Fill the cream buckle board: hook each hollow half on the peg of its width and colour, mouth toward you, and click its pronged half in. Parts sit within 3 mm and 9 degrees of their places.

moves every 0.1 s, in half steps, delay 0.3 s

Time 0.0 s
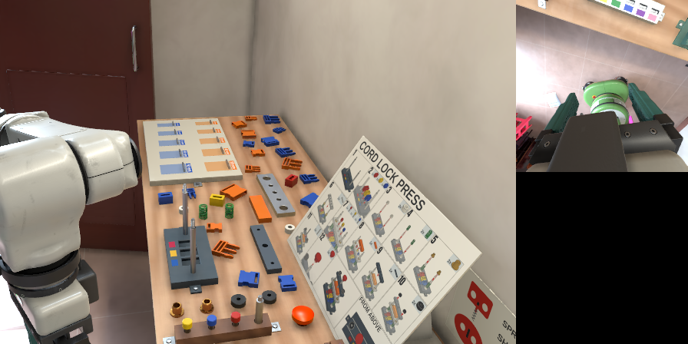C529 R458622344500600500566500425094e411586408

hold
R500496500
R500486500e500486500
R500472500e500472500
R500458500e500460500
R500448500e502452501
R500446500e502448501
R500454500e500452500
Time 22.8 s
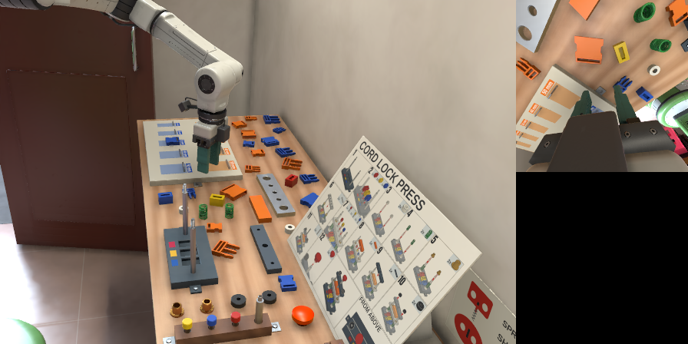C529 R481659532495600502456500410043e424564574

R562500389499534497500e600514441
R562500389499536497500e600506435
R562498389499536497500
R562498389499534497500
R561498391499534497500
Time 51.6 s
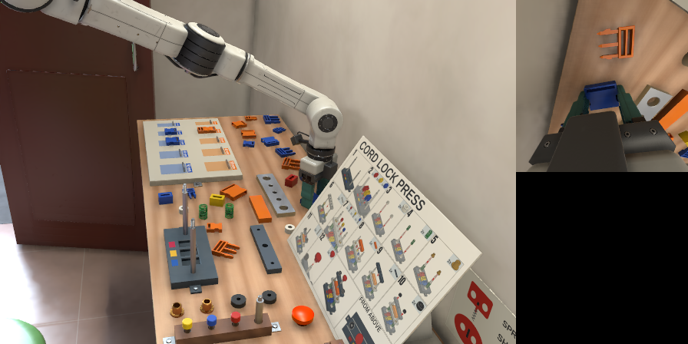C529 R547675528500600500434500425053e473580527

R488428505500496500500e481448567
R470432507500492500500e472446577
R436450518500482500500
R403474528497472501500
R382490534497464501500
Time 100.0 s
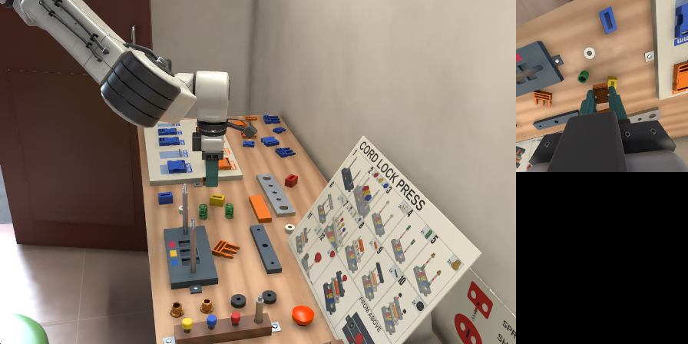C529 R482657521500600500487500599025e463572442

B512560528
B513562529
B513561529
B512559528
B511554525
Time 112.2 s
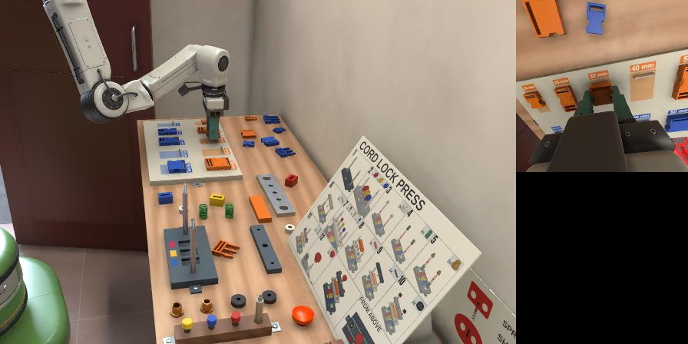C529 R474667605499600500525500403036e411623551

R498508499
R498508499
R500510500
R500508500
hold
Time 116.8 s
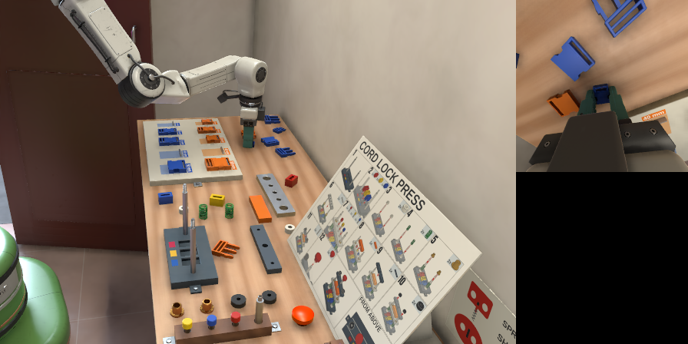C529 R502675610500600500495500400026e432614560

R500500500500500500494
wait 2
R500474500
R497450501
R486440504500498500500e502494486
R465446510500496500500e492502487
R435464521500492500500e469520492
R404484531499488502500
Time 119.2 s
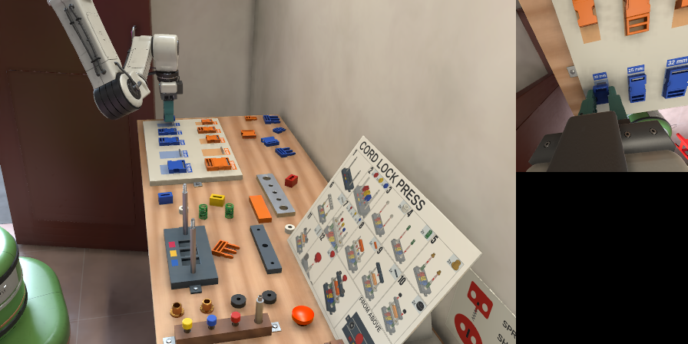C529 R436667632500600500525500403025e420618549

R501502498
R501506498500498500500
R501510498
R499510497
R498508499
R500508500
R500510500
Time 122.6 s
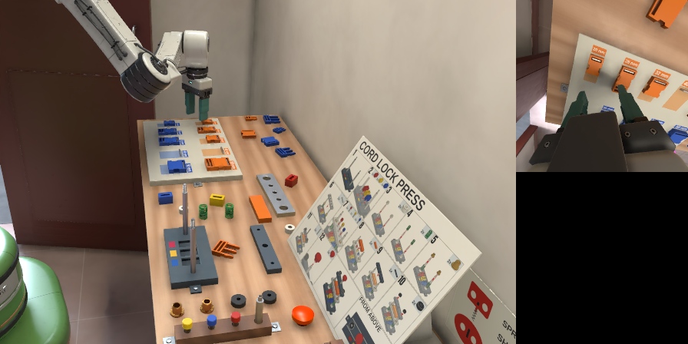C529 R462662630500600499576500435057e438604547

R616502492503424499500e552436529
R598514495503436499500
R575528496501448498500
R543540497500468500500
R520540498500486500500
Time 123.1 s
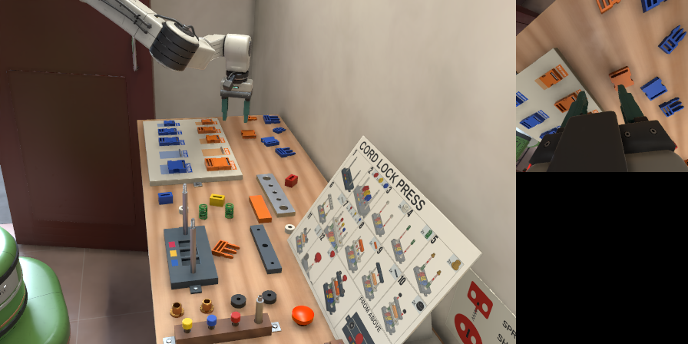C529 R495663628499600500600501503057e457584554

R504528499
R501512498501498498500
hold
hold
hold
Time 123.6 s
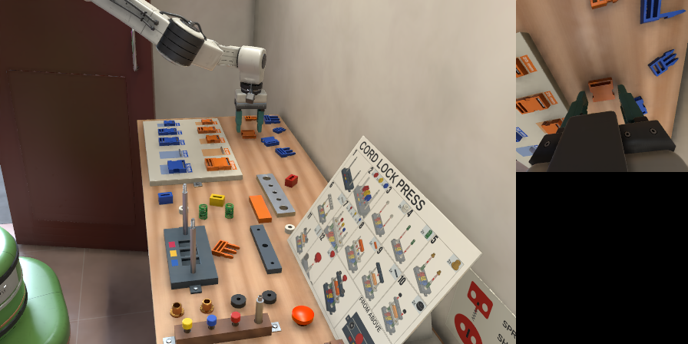C529 R501671627499600500598501519057e458585559

R501512498
R501524496500500500481
R499520496
R501508498
hold
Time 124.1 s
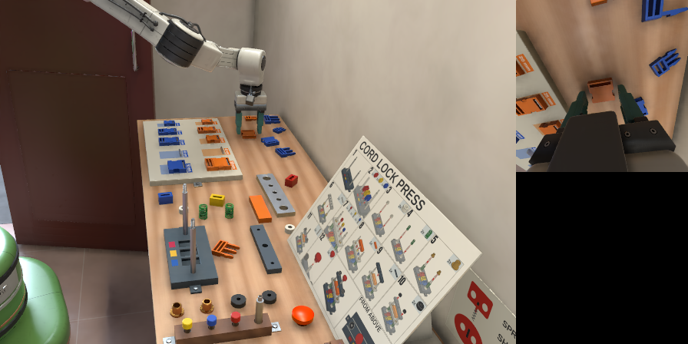C529 R501674627499600500598500519057e457586559

hold
hold
hold
hold
R500500500500500500494
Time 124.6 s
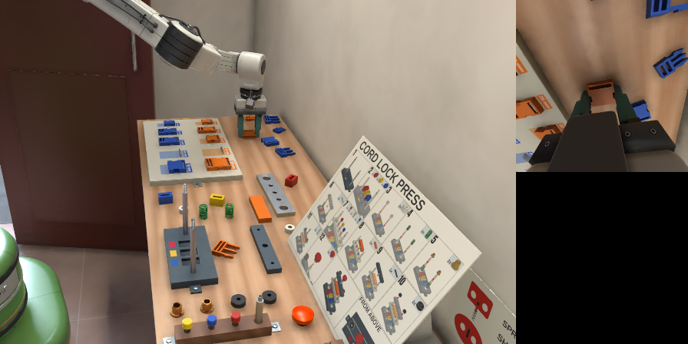C529 R501675627500600500598500519044e457587559

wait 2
R500476500
R499452497500502500500
R493440487500512500500e508472469
R484446476500524500500
R476464457499544502500
R466482441499562502500
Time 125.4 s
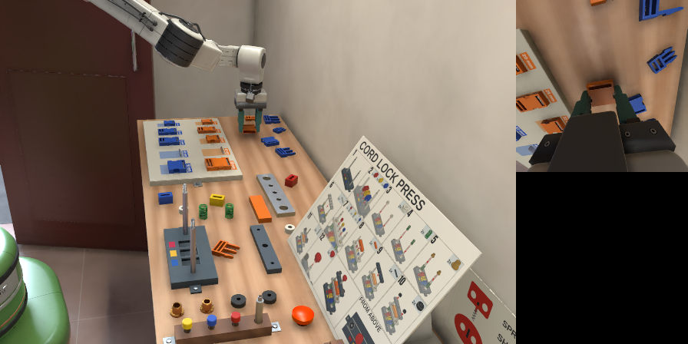C529 R501667626500600500599500515043e457583556

R460494433500572500500
R461498431500574500500
R459502431499574502500e442532438
R459502429499576502500e439530441
R459500429499576502500
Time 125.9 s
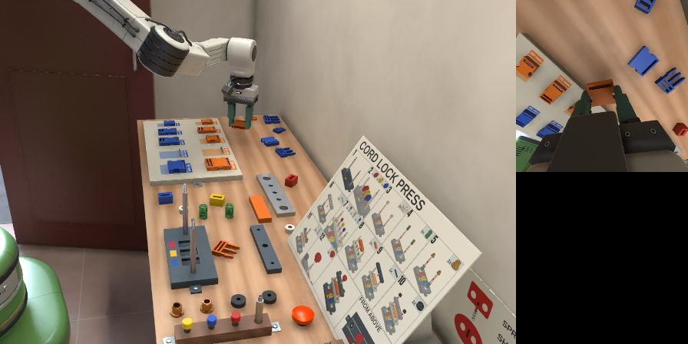C529 R492662611500600501592500462043e447588539

R461500431500574500500
R462506436500570500500
R464512441499564502500
R476520457499546502500
R486526477498526499500e473514494
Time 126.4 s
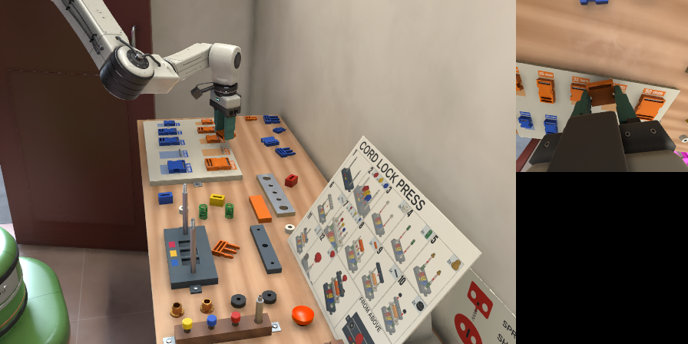C529 R482663593500600501548501412043e428598525

R495520490498512499500
R497508495
hold
R500500500
hold
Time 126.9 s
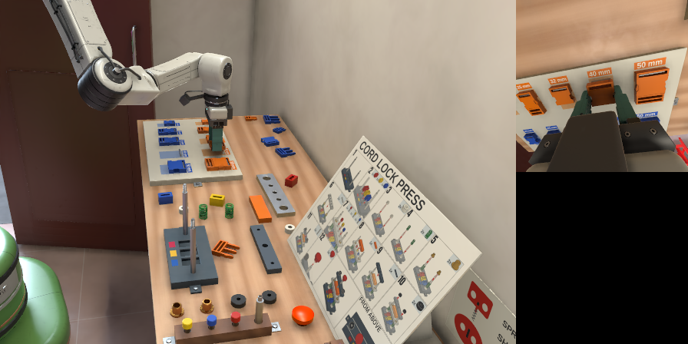C529 R478667586500600500525500403043e421602523

hold
R500500500
R501504498
R501506498500498500500
R501508498
R500508500
R500508500
R499508502
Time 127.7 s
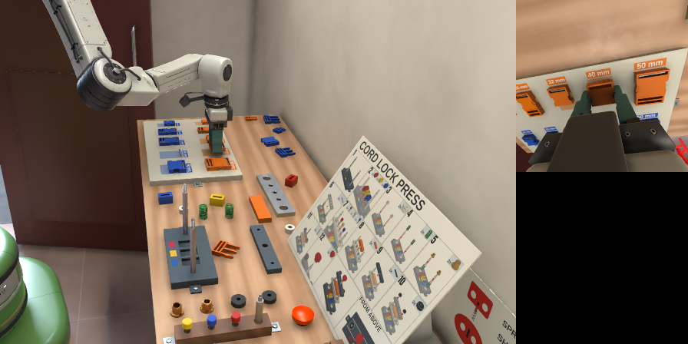C529 R478668586500600500527500404043e420602523

R499510502
R500508500
hold
hold
R500500500
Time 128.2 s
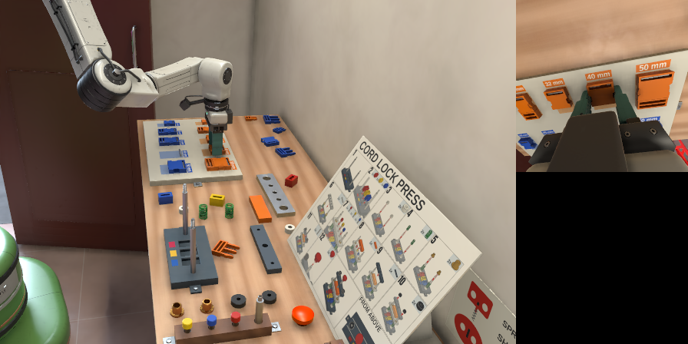C529 R478671586500600500527500404043e420603523

hold
hold
hold
R500500500500500500510
hold
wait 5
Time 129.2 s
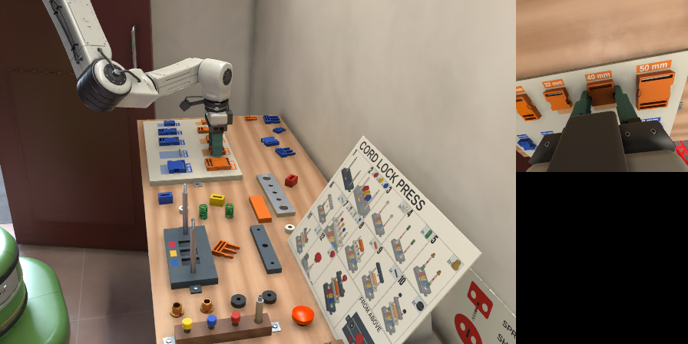C529 R478671586500600500527500404053e420603524

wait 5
R500474500500502500504
R505454504500506500500
R524454518500522500500
R544470533500542500500
R564484549500564500500e547516565
R578494558500578500500e557514581
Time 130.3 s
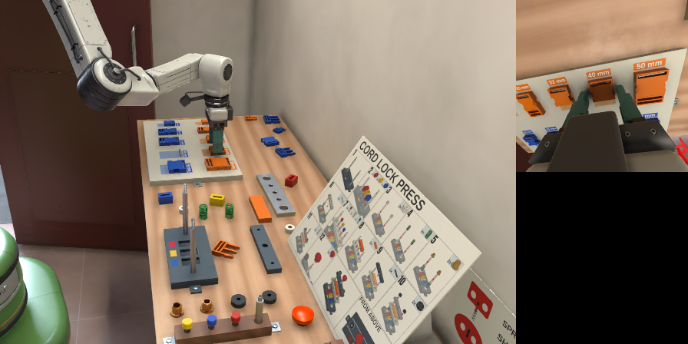C529 R478666586500600500525500403053e421602523

R585500564500582500500e560508590
R587500565500582500500e559500592
R587500565500584500500e559490592
R585502562501582498500e558482589
R577512556499574497500e549480585
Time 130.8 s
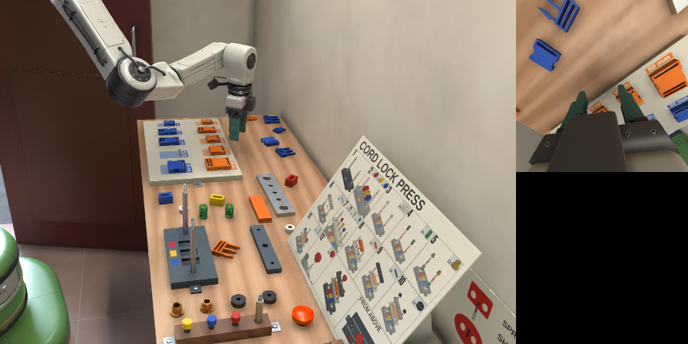C529 R496662599499600500468500405057e434605540

R563526547499560497500e537482577
R541538530501538498500e520490557
R521540513501520498500e506498533
R508528502
R502512501
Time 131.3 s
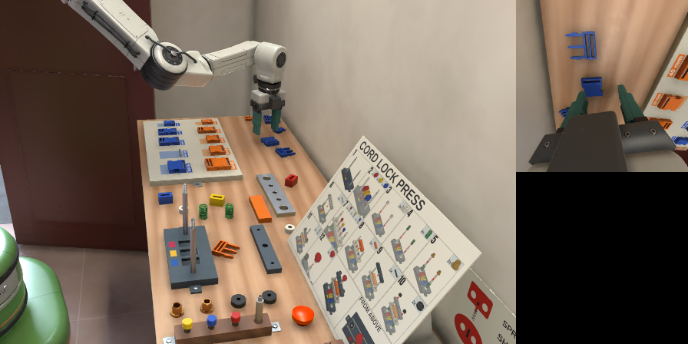C529 R517666615499600500414499450057e449600566

hold
hold
hold
R501504504
R499508510500502500500
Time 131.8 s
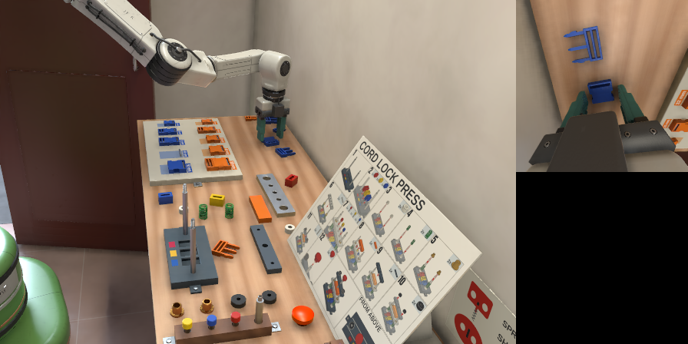C529 R519671616499600500411499454057e449600568

R500514508
R499518502500500500481
R500516500
R499508502
R500502500
hold
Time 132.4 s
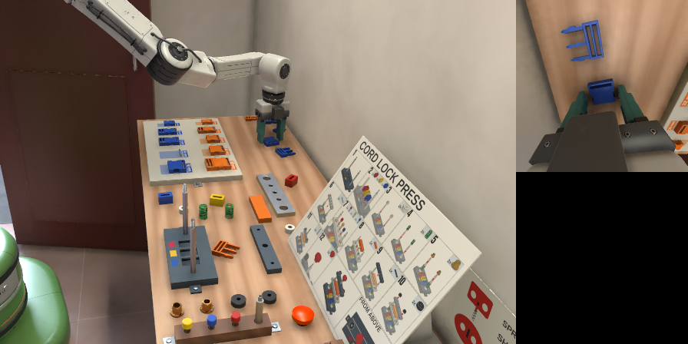C529 R519674617499600500411499455057e449601571

hold
hold
R501500498500500500494
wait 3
R498476499
R496450499
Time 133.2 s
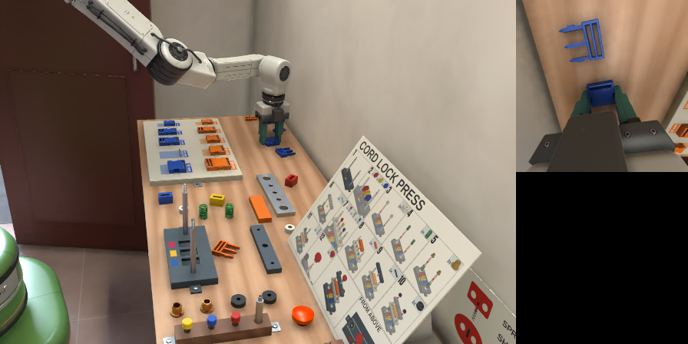C529 R519675617499600500411499455044e449601571

R487440494500494500500e498496466
R473446485500484500500e489502455
R443464468500468500500e465522437
R416482453500454500500e442536423
R400496444499444502500e430540417
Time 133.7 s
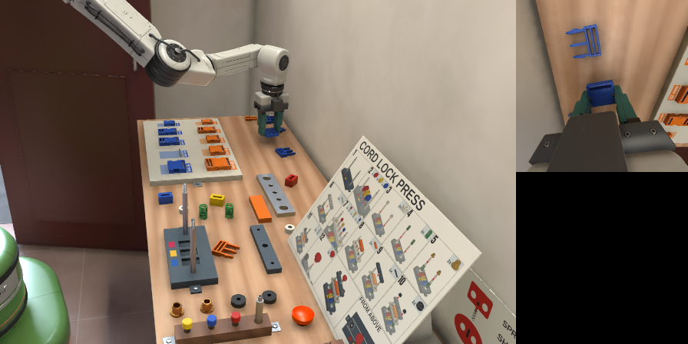C529 R517666616500600500412500452044e448601567

R393500439499440502500e423536419
R391502439499440502500e418530420
R389500438499440502500e418518422
R389500438499438502500e418506420
R389500438499438504500e421492417
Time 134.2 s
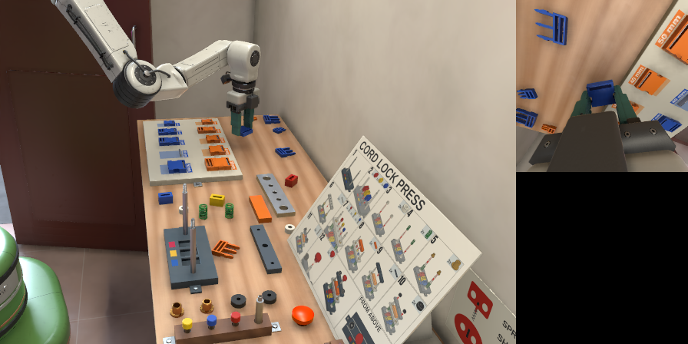C529 R493662603501600500442501418044e433609547

R391502439497438503500e427476412
R393502439497440501500e432462410
R398506443499444502500
R409512449499450504500
R439522466499466502500
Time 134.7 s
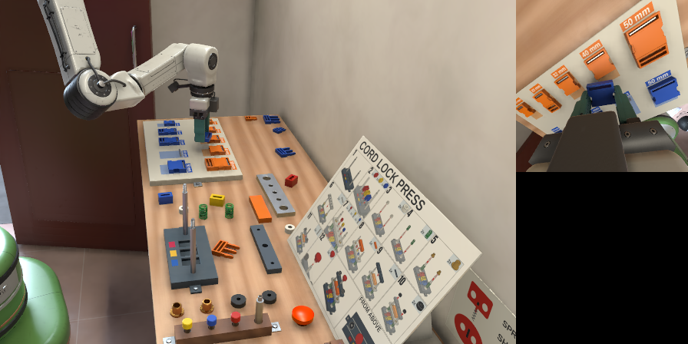C529 R462662586501600500499500400044e407607520

R468530482499482502500
R488522492
R495510496500498500500
hold
hold
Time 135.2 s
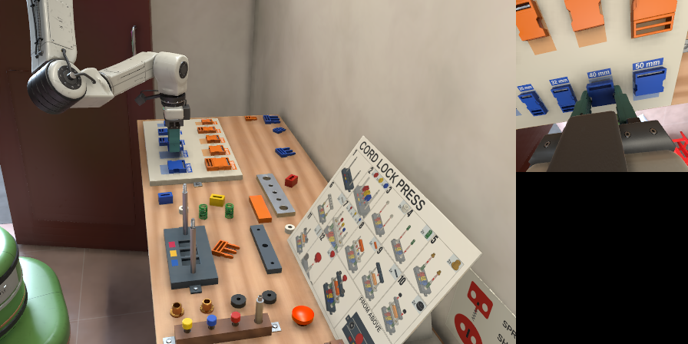C529 R448667578499600499526499403044e399600510

hold
R500502500
R501504498500498500500
R501508498
R501508498
R500508500
R499508502
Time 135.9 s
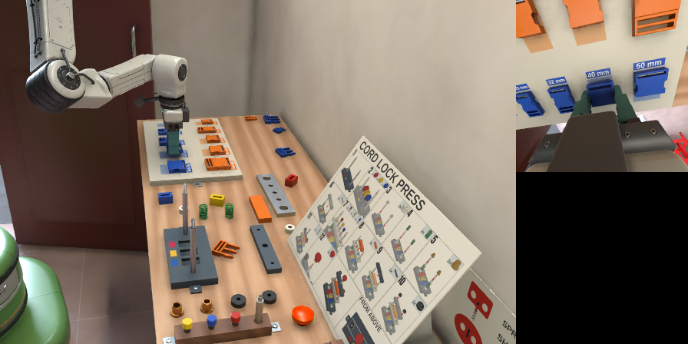C529 R448668578500600499526500403044e398600510

R500510500
R500510500
R500508500
hold
hold
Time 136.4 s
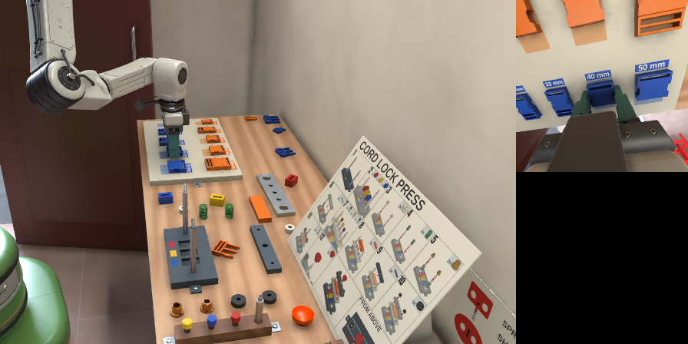C529 R448670578500600500526500404044e398601510

R500500500500500500510
hold
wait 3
R500498500
hold
hold
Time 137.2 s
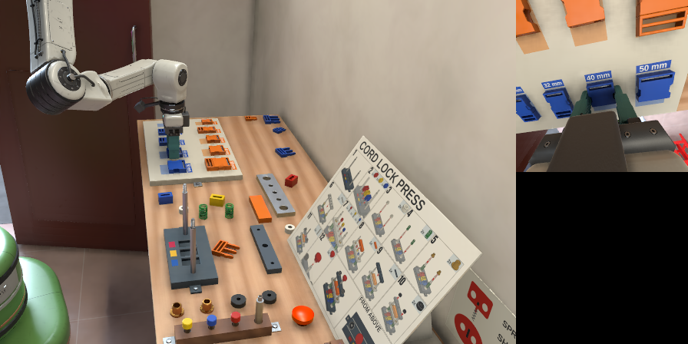C529 R448671578500600499526500404053e398601510

hold
R500476500500500500485
R503454503
R520452517501496498500
R540464533501492498500
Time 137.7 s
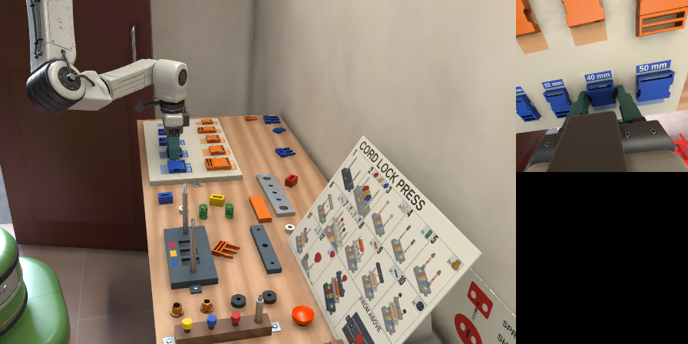C529 R448669578500600499526500404054e398600510

R567480554499488496500
R587492569500484492500
R598498577500482492500
R601500580502482492500
R603500580503482490500e591492570
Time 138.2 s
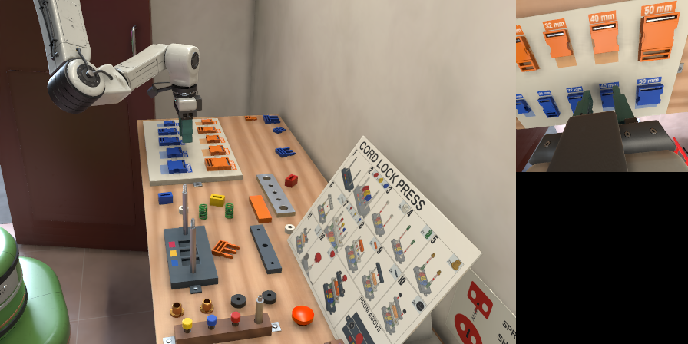C529 R462661588503600500535499406039e413601517

R603500580503480490500
R603500580503480490500
R603500580503482490500
R603498580503482490500e574470580
R603498580503482490500e570464583
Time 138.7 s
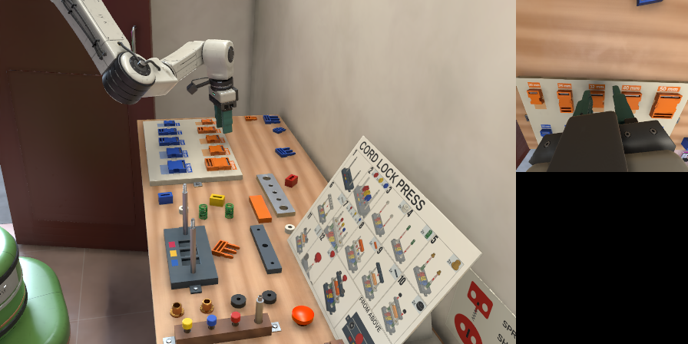C529 R488661609509600502550497413039e436600536

R603498578504482489500e563462587
R599502577505482491500e552466590
R585514564504484493500e538476585
R564528549502488492500e523486574
R540536527502494494500
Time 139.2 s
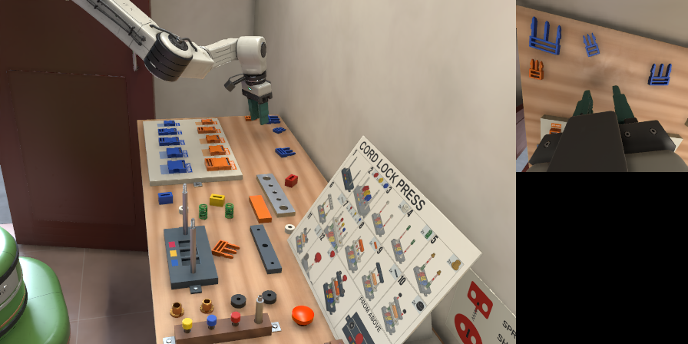C529 R515662630515599507563496422039e454591559

R520538510
R508528500
R502512501501498498500
R501502498
hold
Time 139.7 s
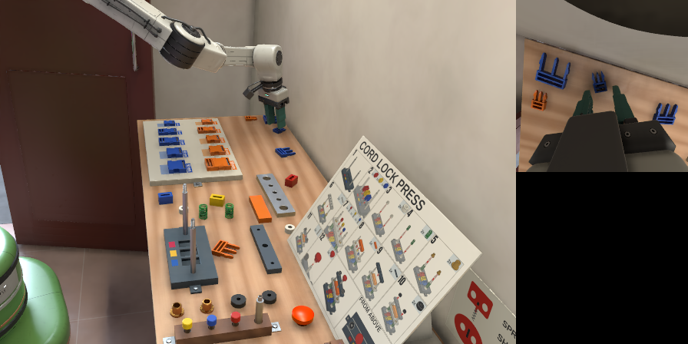C529 R524670638518598509567495426039e456590572

hold
hold
R500514500505500504500
R499526502508498507478
R497522501506498506500
R499508502
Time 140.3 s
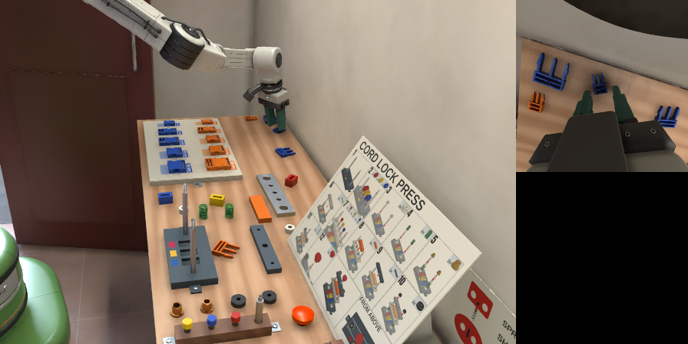C529 R524670638518598510568495426039e456591572

hold
R500500500
hold
hold
hold
